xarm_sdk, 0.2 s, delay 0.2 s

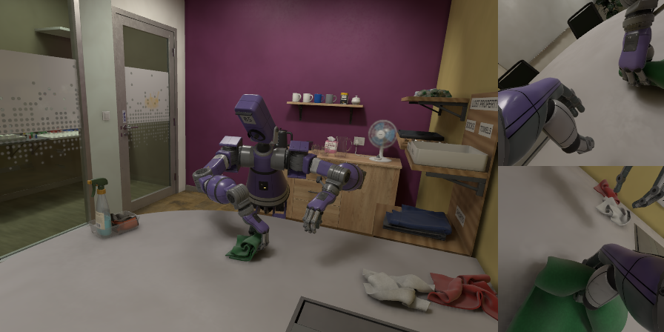R 594 61 38, -2 -10 -99, 17 98 -10, 6, tips 15 38 123, 27 57 125, 5 61 126, -13 57 122. L 619 272 154, 7 -5 -100, -82 57 -9, 46, tips 15 -16 124, 21 -78 125, 4 -77 126, -13 -78 121. Base. Camera 1693 223 617, -96 -18 -22, -19 98 4
right.set_servo_cartesian([594.1, 61.2, 37.8, -174.2, -0.2, 170.2])
right.set_gripper_position(56)
right.move_thumb(14.8, 37.7, 123.1)
right.move_index(26.6, 57.3, 125.3)
right.move_middle(4.5, 60.7, 125.8)
right.move_ring(-13.0, 56.8, 122.4)
left.set_servo_cartesian([618.6, 272.0, 153.9, -175.0, 0.1, -125.0])
left.set_gripper_position(409)
left.move_thumb(14.6, -16.3, 124.4)
left.move_index(21.3, -77.6, 125.1)
left.move_middle(4.2, -77.3, 125.6)
left.move_ring(-12.6, -78.0, 121.2)
base.move(0.0, 0.0, 0.0)

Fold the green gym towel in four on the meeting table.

right.set_servo_cartesian([594.5, 63.7, 36.1, -174.9, 0.2, 170.2])
right.set_gripper_position(125)
right.move_thumb(15.4, 31.5, 124.2)
right.move_index(21.4, 61.2, 125.5)
right.move_middle(3.8, 61.7, 124.8)
right.move_ring(-12.8, 62.7, 121.3)
left.set_servo_cartesian([618.5, 272.0, 153.9, -175.0, 0.1, -125.0])
left.set_gripper_position(412)
left.move_thumb(14.8, -16.7, 124.4)
left.move_index(21.2, -77.0, 125.1)
left.move_middle(4.2, -76.8, 125.6)
left.move_ring(-12.6, -77.4, 121.2)
